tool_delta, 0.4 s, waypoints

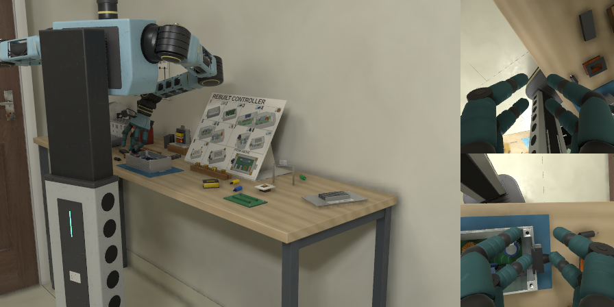R -388 388 1944, -37 92 -15, -61 -11 79, 38, tips 19 -27 131, 19 27 131, -19 23 132, -19 -13 127. L -584 280 2071, 0 100 0, 100 0 9, 21, tips 18 19 131, 19 -19 131, -19 -19 131, -19 19 131. Base. Camera 461, 0 21 98, 100 1 0

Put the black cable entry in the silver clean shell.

R497499503500508501499t500500500i500500500m500484495r500514494 L500500500500500500499i500500500m500500500r500500500 B500500500
